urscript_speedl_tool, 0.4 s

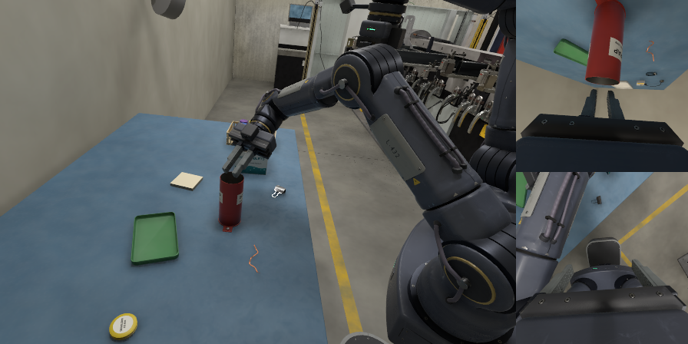R 253 122 649, 0 100 0, 63 0 77, 110. L -31 342 602, -47 53 -70, 84 4 -54, 19. Camera 504, 5 50 87, 100 -9 0

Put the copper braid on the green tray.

speedl(in_tool([0.000, 0.000, 0.000, 0.00, 0.00, 0.00]), a=5) # right
rq_move(0) # right
speedl(in_tool([-0.020, 0.019, 0.003, -0.06, 0.14, -0.13]), a=5) # left
rq_move(211) # left
